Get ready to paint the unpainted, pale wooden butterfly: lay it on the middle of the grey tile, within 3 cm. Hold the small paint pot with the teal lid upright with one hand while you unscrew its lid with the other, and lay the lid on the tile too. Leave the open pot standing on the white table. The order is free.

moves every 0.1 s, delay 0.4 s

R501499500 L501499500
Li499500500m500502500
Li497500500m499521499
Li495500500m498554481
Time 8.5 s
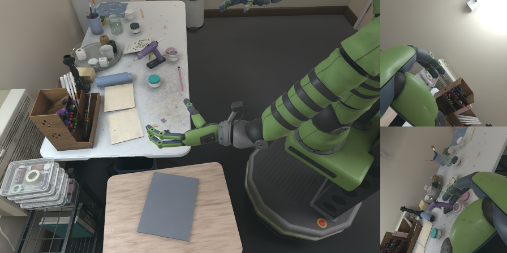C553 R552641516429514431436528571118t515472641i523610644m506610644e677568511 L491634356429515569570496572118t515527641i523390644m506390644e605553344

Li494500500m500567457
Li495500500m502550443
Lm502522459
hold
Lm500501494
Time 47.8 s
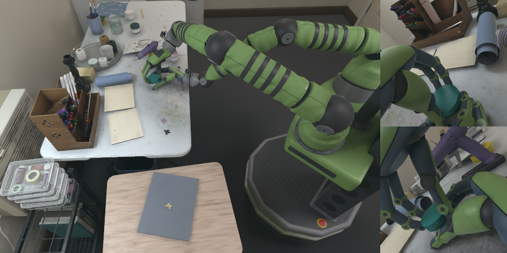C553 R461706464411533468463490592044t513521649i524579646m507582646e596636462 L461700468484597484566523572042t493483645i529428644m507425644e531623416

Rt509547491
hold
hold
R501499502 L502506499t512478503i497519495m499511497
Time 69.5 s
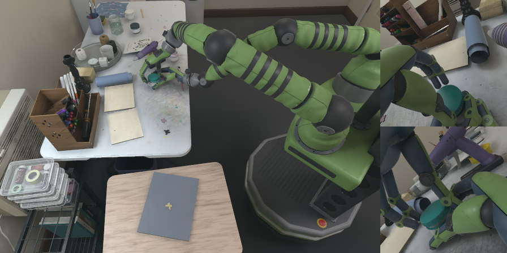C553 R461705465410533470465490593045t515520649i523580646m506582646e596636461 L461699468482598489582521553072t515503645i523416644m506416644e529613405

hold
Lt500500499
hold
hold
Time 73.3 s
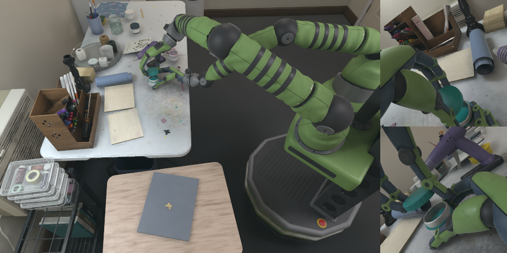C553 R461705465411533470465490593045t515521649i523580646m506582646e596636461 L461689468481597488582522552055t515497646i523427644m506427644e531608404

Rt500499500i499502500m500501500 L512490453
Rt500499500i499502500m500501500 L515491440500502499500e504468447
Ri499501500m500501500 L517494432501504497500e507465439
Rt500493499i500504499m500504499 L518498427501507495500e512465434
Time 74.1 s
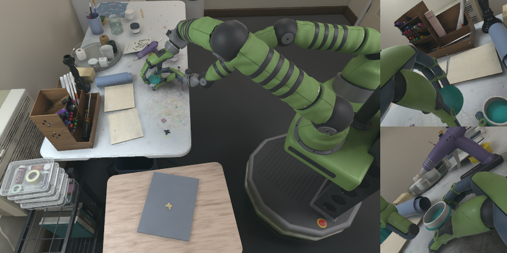C553 R461706464411533470465490593054t515516649i523584646m506586646e596636461 L466687445481598489584521550055t515498646i523427644m506427644e534593381

R517492506t500500499i500496500m500496500 L518505425502511494500
R525486509t500502500i500496500m500495500 L518505425503510494500
R531482511m500496500 L518505425503510494500
R533476513 L518507425503511493500
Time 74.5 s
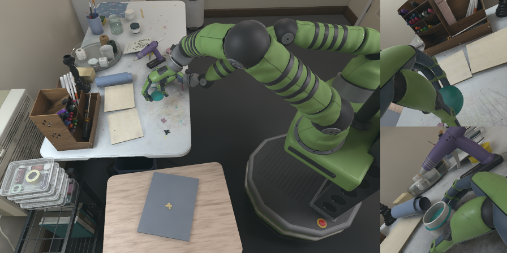C553 R461706465411533470465490593091t515489643i523595644m506597644e596636462 L472688421487599493591514540055t516498646i523427644m506427644e543581361

R535471513 L518511426502511493500
R538463515 L517518429502509495500e523491475
R541457515 L517527432501506497500
R541455516e527445512 L516537437501503498500t500487502i498512498
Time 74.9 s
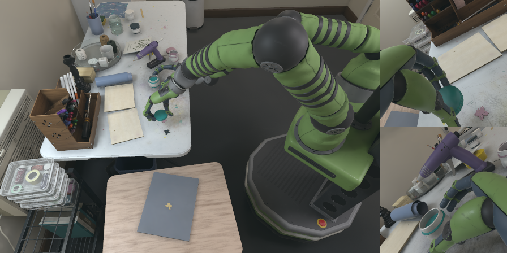C553 R469702467410533470465490593083t515493643i523590644m506591644e599624465 L477690396494600498595507529055t516498646i523427644m506427644e556572348

R537457514 L515545442
R529466511 L514549447
R521475508 L513549451
R512486505 L512543458
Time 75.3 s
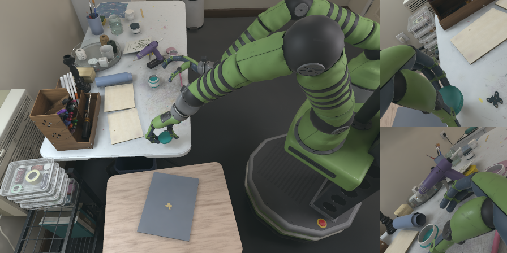C553 R483688473410533470465490593083t515493643i523590644m506591644e606606470 L483699370499600500598501519056t515498646i523427644m506427644e562570340

L510536466e487527470
L507527476
R502498500 L505521484
L503517489
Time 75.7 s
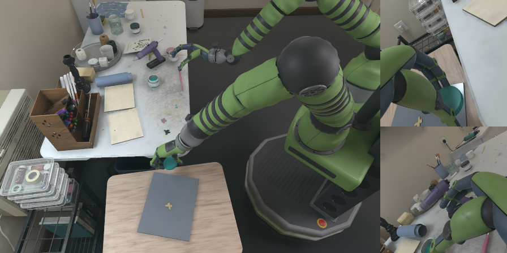C553 R491679476411533470465490593083t515493643i523590644m506591644e613595473 L488715353500600500598500519055t515498646i523427644m505427644e557578331

L503516492
L502516495
L502515497
L501511500
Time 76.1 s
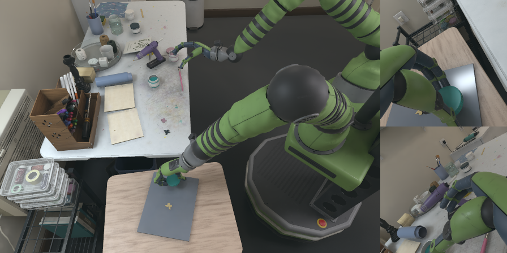C553 R491678476411533470465490593083t515493643i523590644m506591644e613595473 L489723346500600500598500519055t515498646i523427644m505427644e554584324

hold
hold
hold
L501500500t500490502i500508498m500504499
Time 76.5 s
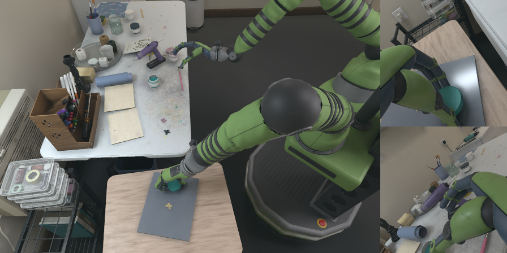C553 R491678476411533470465490593083t515493643i523590644m506591644e613595473 L489729345500600500598500519055t515498646i523427644m505427644e552589321

L501499500t500497501i500503500m500501500
Lt500501500i500499500m500499500
L501498500t500501500i499498500m500499500
L501497500t500501500i499498500m500498500
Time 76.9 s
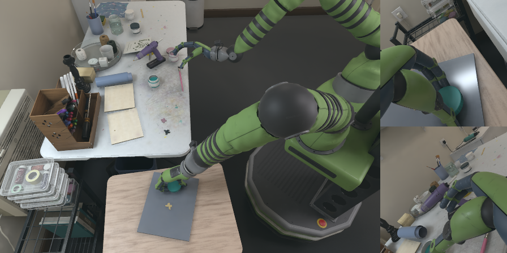C553 R491678476411533470465490593083t515493643i523590644m506591644e613595473 L489729345500600500598500519056t515498646i523427644m505427644e552589321

L501495500t500502500i500498500m500498500
L501488501t500505499i500493500m500492500
L502480501t501506498i500491499m500490499
L504468501t501503499
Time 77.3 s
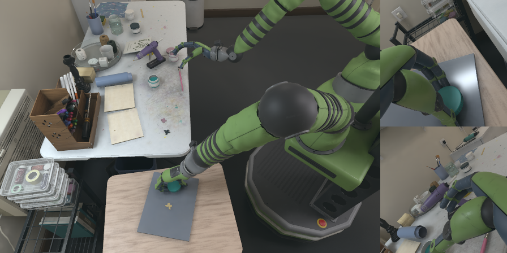C553 R491678476411533470465490593083t515493643i523590644m506591644e613595473 L489729345500600500598500519060t515500645i522425644m505426644e552589322

L508459501t500499500i501497500
R501499500 L515450502m501500500
L522447504
L527448505t500499500
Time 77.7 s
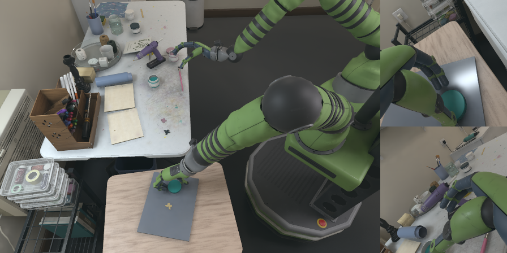C553 R491678476411533470465490593083t515493643i523590644m506591644e613595473 L490724345500600500598500519074t515505644i522416644m505416643e555584324

L527453505
L523463504
L517474503
L510485502
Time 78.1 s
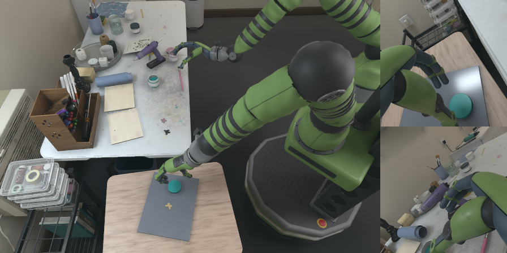C553 R491678476411533470465490593083t515493643i523590644m506591644e613595473 L495707346500600500598500519073t515504644i523415644m506416643e567570333

hold
L502497500
hold
hold
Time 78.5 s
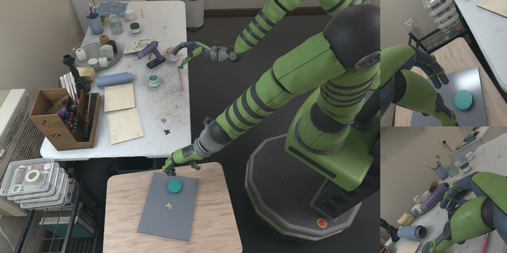C553 R491678476411533470465490593083t515493643i523590644m506591644e613595473 L502697347500600500598500519072t515503644i523415644m506416643e578562340

hold
hold
hold
hold
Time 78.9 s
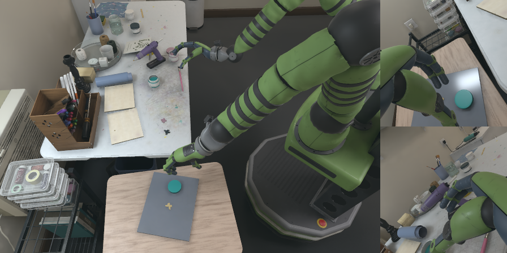C553 R491678476411533470465490593083t515493643i523590644m506591644e613595473 L502697347500600500598500519072t515503644i523415644m506416643e578561340

hold
hold
hold
hold
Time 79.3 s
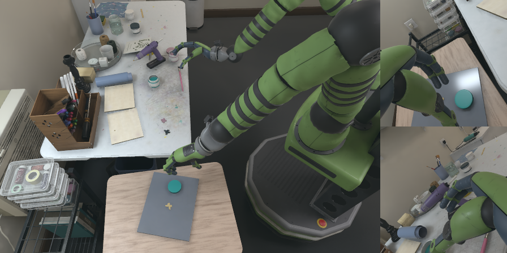C553 R491678476411533470465490593083t515493643i523590644m506591644e613595473 L502697347500600500598500519072t515503644i523415644m506416643e578561340

hold
hold
hold
hold
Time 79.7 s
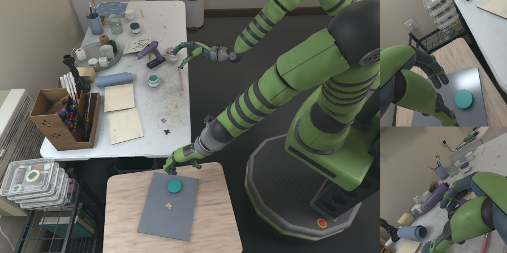C553 R491678476411533470465490593083t515493643i523590644m506591644e613595473 L502697347500600500598500519072t515503644i523415644m506416643e578561340

done
